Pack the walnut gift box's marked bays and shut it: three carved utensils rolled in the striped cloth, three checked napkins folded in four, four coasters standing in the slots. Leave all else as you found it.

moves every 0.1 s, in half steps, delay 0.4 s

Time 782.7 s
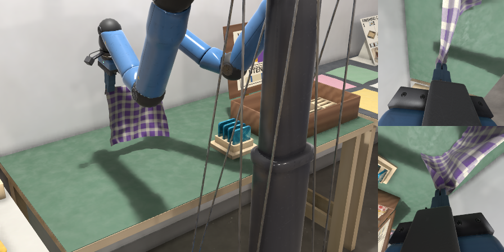C526 R472651675488598516401490489002e541623625 L431651646491599514557517420002e473626574

R500500500503484497500
hold
R500498500500500500500
hold
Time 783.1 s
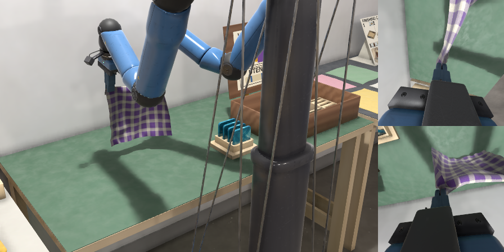C526 R472651675488598517419500441002e541623625 L431651646491599514557517420002e473626574

hold
hold
hold
R501500498
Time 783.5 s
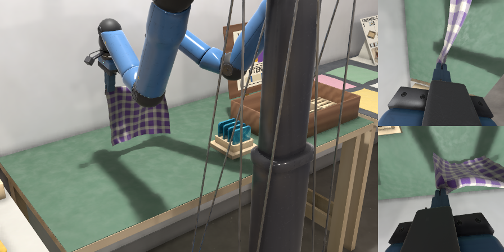C526 R472651675488598517423502436002e541623625 L431651646491599514557517420002e473626574

hold
hold
hold
hold
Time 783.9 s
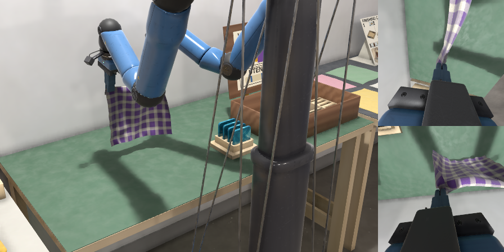C526 R472651675488598517423502436002e541623625 L431651646491599514557517420002e473626574

hold
hold
hold
hold
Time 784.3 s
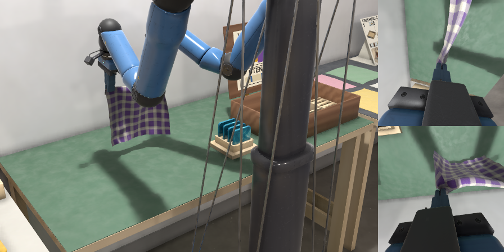C526 R472651675488598517423502436002e541623625 L431651646491599514557517420002e473626574

hold
hold
hold
hold
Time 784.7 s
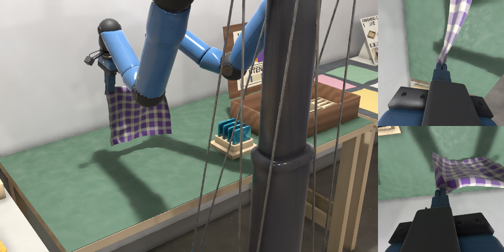C526 R472651675488598517423502436002e541623625 L431651646491599514557517420002e473626574

hold
hold
hold
hold
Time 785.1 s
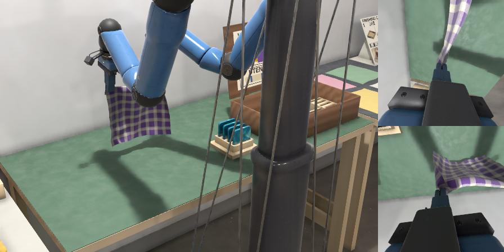C526 R472651675488598517423502436002e541623625 L431651646491599514557517420002e473626574

hold
hold
hold
R502500501
R504502508 L504500508
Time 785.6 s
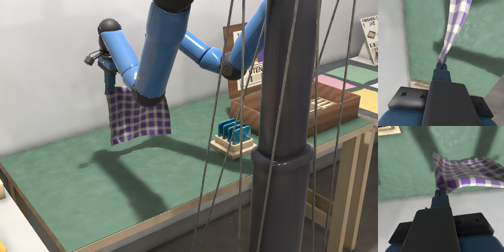C526 R472651675488598517423502436002e541623625 L431651646491599514557517420002e473626574

R510504516 L510504516
R517508526 L517508526
R522514536 L524514537
R526522539 L527522540
R525528535500502500500 L527526535
R520530525 L521530527
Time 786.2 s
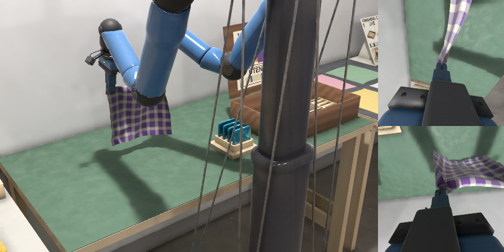C526 R473652677488598517423502436002e542623626 L432652648491599514557517420002e473625575

R514532515 L514532517502500501500
R506538502501500503500 L508538502504500501500
R501542490503500503500 L503542490
R501548482503500503500 L501548482503500503500
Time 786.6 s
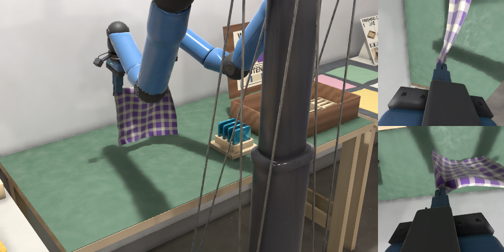C526 R478656685488598517423502437002e545624628 L438657656490599513557516420002e475624579

R501550475503500503500 L501550475505500504500
R501546471505500504500 L500548473505500504500
R501542471507500504500 L501544471507500504500
R502542467508500507500 L500540466508500507500
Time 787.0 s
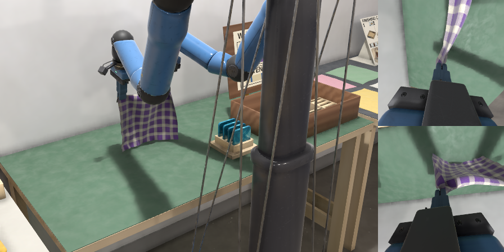C526 R480665686487598518422501437002e548626626 L440665657490598515557518420002e476625577

R500540465508500507500 L499538462508500507500
R502538461509500505500 L502538461506500506500
R502538459507500504500 L504538461507500504500
R504538461506500506500 L504538461509500505500
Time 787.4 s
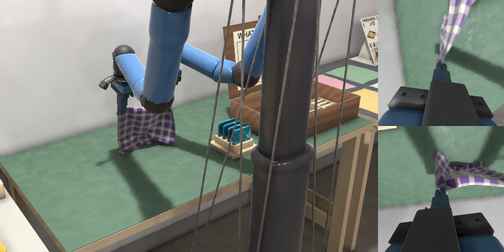C526 R480675680485597521422502437002e553629621 L440676651487597519556523421002e480630568

R505538464508500507500 L505538462508500507500
R507538463508498507500 L507538463508500507500
R510538461508498507500 L509538463510500507500
R512536462510500507500 L510538461510500507500
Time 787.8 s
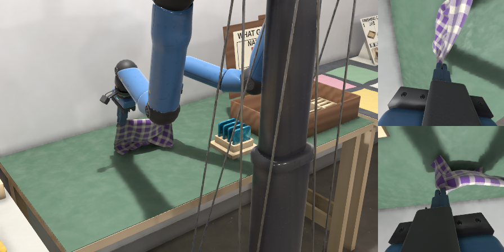C526 R480684672481594527422503437002e559633613 L440685643483596524555529422002e484634557

R512536462510500507500 L512538462508500507500
R514536462508500507500 L514536462508500507500
R516536463508500507500 L516536461510500507500
R518534462508500507500 L518534462510500507500
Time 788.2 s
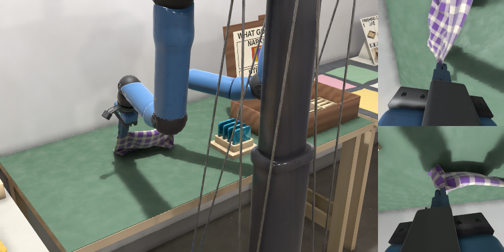C526 R481693663476591533422503437002e566635607 L441693635479593531553537424002e490636545

R521534460508500507500 L520532462510500507500
R523532461510500507500 L523532461510500507500
R523532461510500507500 L525532460510500507500
R525530460508500507500 L525530460510500507500
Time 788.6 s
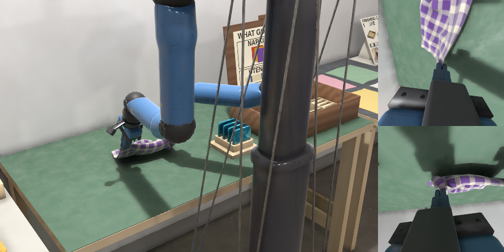C526 R484701655472587540422503437002e574636602 L444702626474589537551545427002e495637534

R528528458508498507500 L525528460510500507500
R527524460 L528524458510500507500
R529520461503500503500 L529520459508500507500
R531518459 L531518459509500505500
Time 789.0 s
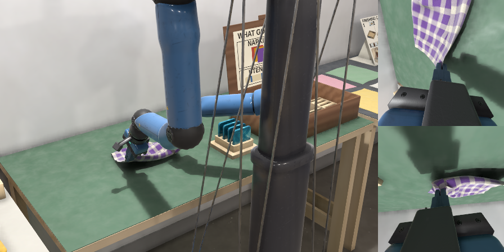C526 R489708646467582546422504438002e582637599 L449709618469584544549554431002e501635523

R529516459 L531516459507500504500
R526512462 L527514460505500504500
R523510467 L523510465505500504500
R518508476 L517506478505500504500
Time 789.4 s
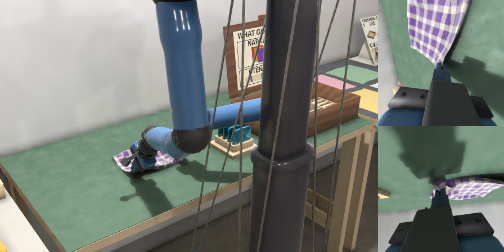C526 R495714637464579550422504438002e589636598 L455714608465579550545561435002e504633513

R510504486 L510502486
R504500493
hold
L500500500
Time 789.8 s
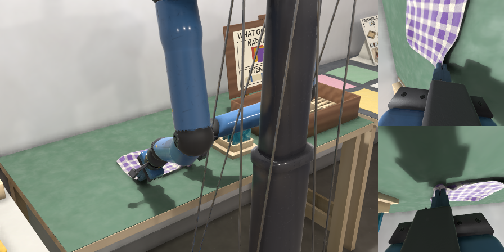C526 R501717629464579550422504438002e594636599 L461717600462575554544566438002e505630505

hold
hold
R500500500
R500500500500500500524 L500500500500500500524
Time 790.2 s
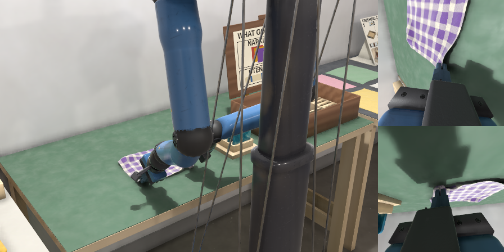C526 R502717627464579550422504438002e595636600 L462718598462575555543567439002e505629503

hold
R500498500 L502498501
R501496498 L503496499
R503494499 L502496494
R503492497499500497500 L502494494
R506492495495500496500 L504492495
R506490495493500496500 L507490492
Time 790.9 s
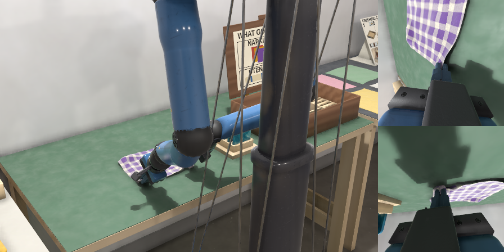C526 R502717627464579550422504438010e595636600 L462718598462575554543567439012e505629503

R506484495492500493500 L508488488
R509480492492500493500 L510486486
R512476489490500493500 L514482483
R512472487486500490500 L515478479
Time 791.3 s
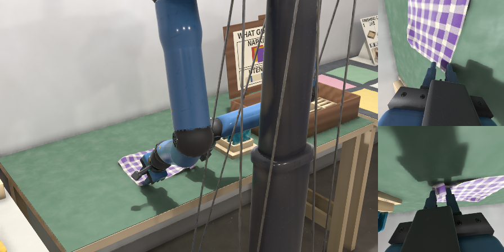C526 R503716626465580549422504438026e596635600 L463716597462575555543567439026e505629501

R509476492486502491500 L511480485498500499500
R503486499491504495500 L504488495497500497500
R498490506490508497503 L499490504492500493503
R494486513487512496500 L498486508484500491500
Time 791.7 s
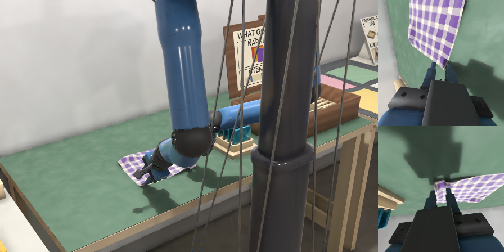C526 R505711624469585543422503438026e599635599 L465713594462575555543567439026e504626496

R491482516483516495507 L496482511479500487507
R488478517479518494500 L496480513476500482500
R488476519479522494509 L495478517475500480500
R487478521481524494500 L493478523474500482500
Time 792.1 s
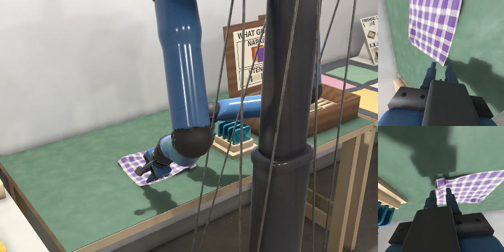C526 R506707624475590536420501440026e598635598 L466710592464577552545563437026e504625494

R483480522481526494503 L489480530474500482505
R481480521483526495500 L485480535474500482500
R480480523485526493500 L484480539474500482500
R480482523485528493500 L484480539472500481500
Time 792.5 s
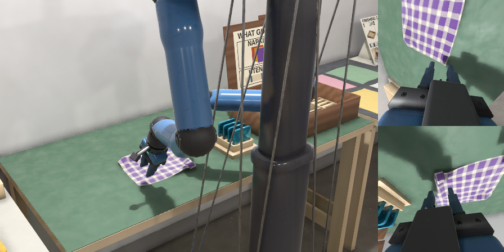C526 R504703628483595525412497452035e592636597 L466705595474589537551546427033e507628501

R481484521485526493504 L484480537474500482504
R482484517487522494500 L486482533478500485500
R487486515490518497500 L488484526483500488500
R491492510492512498500 L493488517488500492500
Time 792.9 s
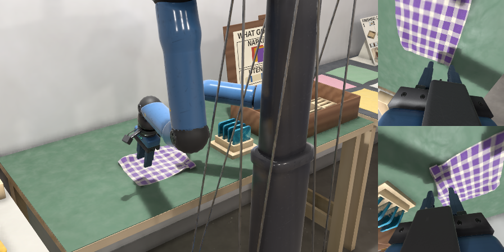C526 R500699632491598515405495470038e582637599 L463701602487597519556524421038e502634518

R497496503496506499500 L498494508
L499496502499500497500
L500498500
L500500500
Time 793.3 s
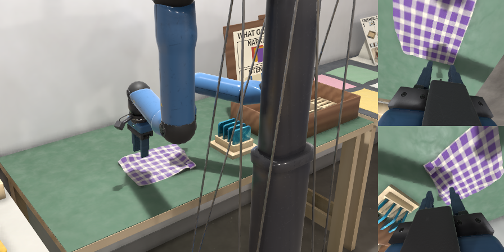C526 R496695637496600506401497488042e573636603 L460697610498600503557503418042e494637536

hold
hold
R497502501500504500500 L500502500
R497504501500508500500 L501504503
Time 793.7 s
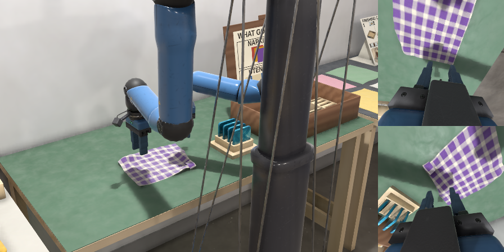C526 R496695637497600504400497491042e571636604 L459696611501600500557499418042e493637539

R498508499498516499500 L501508504
R496512499498522499500 L500512506
R494516500500526500500 L500514508500502500500
R493518502498530499500 L501516511
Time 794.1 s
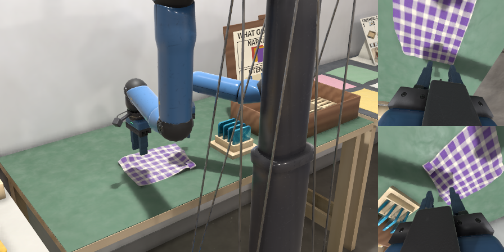C526 R495695637497600504400497492042e571636604 L459696611501600500557499418042e493637539

R493518502498532499500 L501518511500502500500
R493518502498532499500 L501518509
R494520500500532500500 L500516508501502503500
R494518500499532502500 L499516510
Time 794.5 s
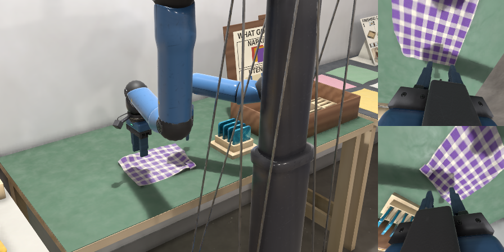C526 R495698637498600504400497507042e570636604 L459699612501600500557499418042e492637540

R494518500497532501500 L501516511500502500500
R493518502498532499500 L501518509
R493518502498532499500 L501518509500502500500
R494518500498532499500 L501516511
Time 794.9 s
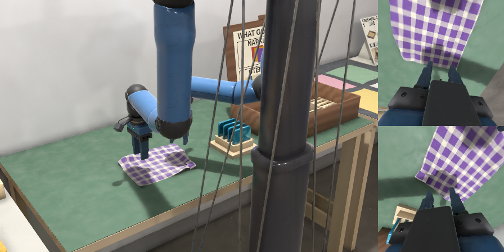C526 R493702638499600503405498532042e567635605 L459703614500600500556500417042e492636542

R494518500500532500500 L501516511500502500500
R492518500500532500500 L501518509500504500500
R493518502498532499500 L500518508
R493518502497532501500 L499516510
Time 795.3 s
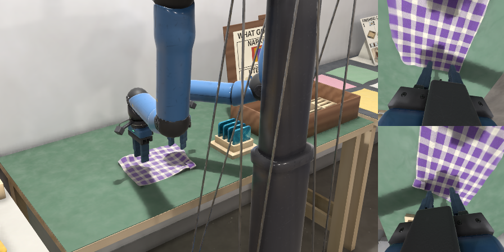C526 R492706638500600502416499554042e565635606 L460707616500600500555500416042e491636544

R494516500497528501500 L501514511502502501500
R494514500500524500500 L501512509
R496510501500518500500 L501510503
R498506499500510500500 L499504502
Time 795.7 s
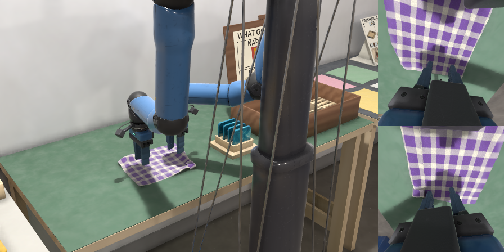C526 R490711638500600501432500573042e562634608 L460711619500600500553500415042e490636547

L500502500
L500500500
hold
hold
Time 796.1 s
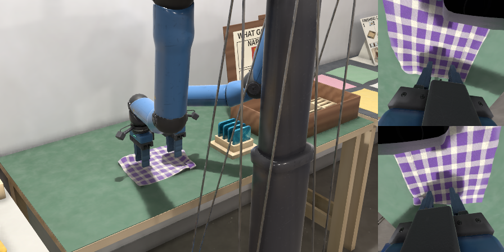C526 R489714638500600500447500585042e560633608 L460714620500600500552500415042e489636548

R500502500 L500502500
R500506500 L500506500
R500510500 L500510500
R501514498 L500514500
R501520498 L500520500498502499500
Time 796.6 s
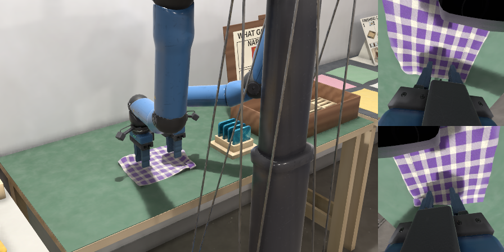C526 R489714638500600500448500586042e559633609 L460714621500600500552500415042e489636549

R500522500 L500522500
R500520500 L499520502
R503518499 L500518500
R501512498 L500512500
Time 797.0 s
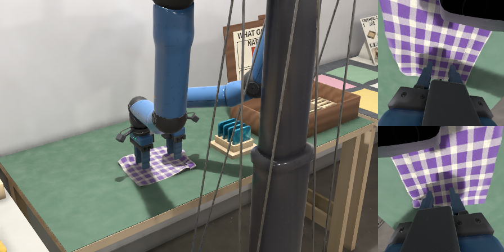C526 R489717638500600500448500586042e559633609 L460717621500600500552500415042e489636549

R500508500 L500506500
hold
hold
hold
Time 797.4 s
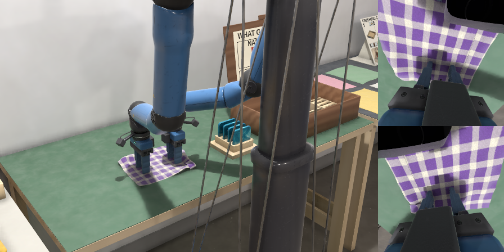C526 R489721638500600500448500586042e557633609 L460721621500600499551499414042e488635552

R502502501498502499496 L498502499500500500496
hold
R500502500500500500500
hold
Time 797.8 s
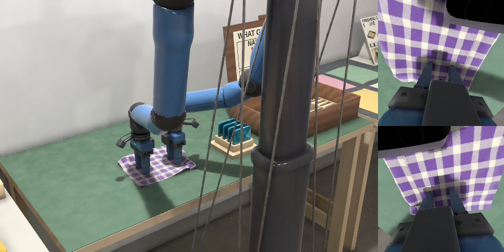C526 R489722638500600500448500586042e557632610 L460722621500600500551500414042e488635552

hold
hold
hold
hold
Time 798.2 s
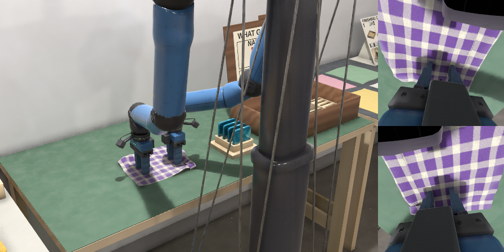C526 R489722638500600500449500586038e557632610 L460722621500600500551500414040e488635552

R503502499500500500495 L500502500500500500495
hold
R500502500
R500502500
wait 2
